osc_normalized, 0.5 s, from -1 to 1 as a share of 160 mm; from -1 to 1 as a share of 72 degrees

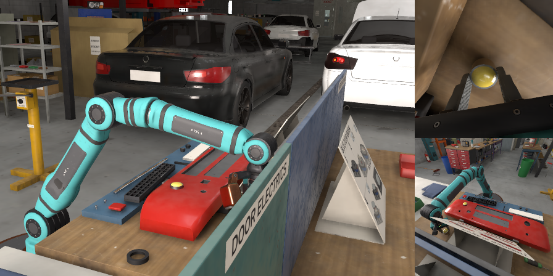R 942 21 18, 0 0 -100, 76 -65 0, 42. Camera 1330 -1112 619, -43 86 -28, 89 45 2

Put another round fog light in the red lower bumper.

[-0.236, -0.017, 0.569, 0.002, -0.003, 0.044, 0.41]
